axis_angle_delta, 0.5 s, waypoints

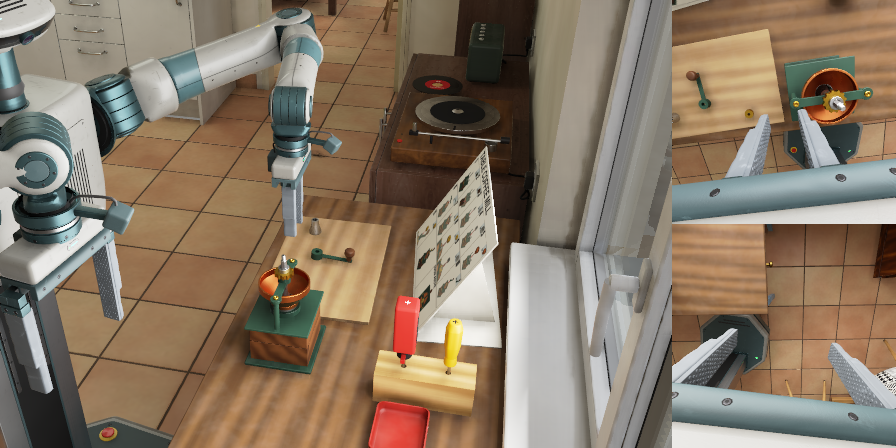R 448 -357 461, 0 0 -100, 0 -100 0, 128. L 444 282 254, 0 0 -100, 17 -99 0, 40. Base. Camera 987 -892 1080, -30 79 -54, 93 36 1

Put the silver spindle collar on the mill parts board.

right position: 0.0 -0.1 0.0; rotation: 0.88 -0.43 -0.22 0.1
left position: 1.6 -8.5 0.5; rotation: -1.00 -0.07 -0.06 0.5
base: 0.0 0.0 0.0
